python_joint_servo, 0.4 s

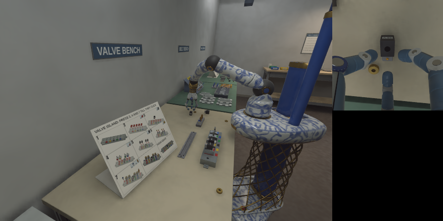R joints 19 62 -52 91 57 56 -39, 374 -405 58, 0 0 -100, 63 -78 0, 36, tips 0 -26 147, 23 13 146, -22 13 146. Torso joints 595. Base. Camera 758 841 565, -12 -92 -38, -99 12 1
arm.servo_j([0.327, 1.083, -0.906, 1.597, 0.995, 0.982, -0.681])
arm.gripper.move(0.036)
arm.move_thumb(0.000, -0.026, 0.147)
arm.move_index(0.023, 0.013, 0.146)
arm.move_middle(-0.022, 0.013, 0.146)
torso.move(0.595)
base.move(0.000, 0.000, 0.000)

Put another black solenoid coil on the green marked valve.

arm.servo_j([0.338, 1.108, -0.883, 1.588, 1.010, 0.959, -0.686])
arm.gripper.move(0.039)
arm.move_thumb(0.000, -0.028, 0.147)
arm.move_middle(-0.023, 0.014, 0.146)
